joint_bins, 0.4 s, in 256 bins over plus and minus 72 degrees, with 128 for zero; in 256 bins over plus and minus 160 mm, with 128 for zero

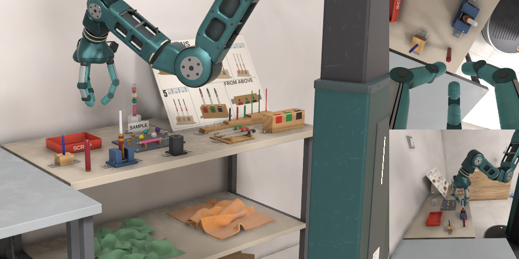R joints -11 23 103 -21 -92 -152, 531 51 182, -1 1 -100, -91 40 2, 26, tips 0 -22 152, 18 11 152, -19 11 153. Torso joints 714. Base. Camera -514 1266 504, 51 -82 -24, -85 -53 0

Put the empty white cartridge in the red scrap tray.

138 122 135 120 124 137 45 128 128 128 128 128 128 128 128 128 128 128 128 128
